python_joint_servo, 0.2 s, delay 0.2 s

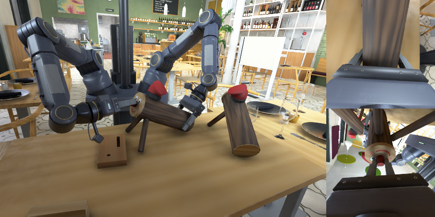R joints 16 62 11 75 46 94 18, 478 -56 966, -40 92 1, -80 -35 -48, 23. L joints 23 39 9 109 25 36 60, 447 159 848, 9 -63 -77, -99 -14 0, 90. Torso joints 505. Base. Camera 1088 -155 1188, -87 32 -36, 33 94 5
right.servo_j([0.275, 1.082, 0.185, 1.305, 0.795, 1.641, 0.321])
right.gripper.move(0.023)
left.servo_j([0.398, 0.682, 0.153, 1.894, 0.440, 0.623, 1.046])
left.gripper.move(0.090)
torso.move(0.505)
base.move(0.000, 0.000, 0.000)

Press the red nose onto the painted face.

right.servo_j([0.266, 1.084, 0.184, 1.316, 0.792, 1.618, 0.320])
right.gripper.move(0.000)
left.servo_j([0.391, 0.684, 0.156, 1.894, 0.442, 0.624, 1.051])
left.gripper.move(0.080)
torso.move(0.504)
